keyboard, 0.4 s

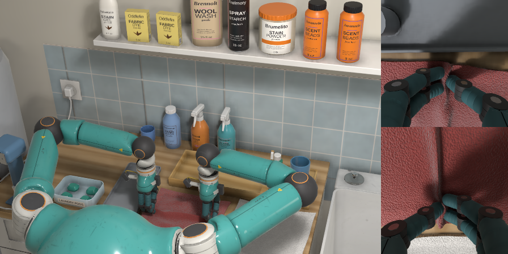R 4 1238 1418, 0 100 0, 34 0 94, 0, tips 0 -9 146, 12 6 147, -12 6 147. L -187 1238 1472, 1 100 0, 34 0 94, 1, tips 0 10 146, 12 -7 147, -12 -7 146. Base. Camera 1258, -3 54 84, 100 5 0

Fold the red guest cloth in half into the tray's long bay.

L> x1
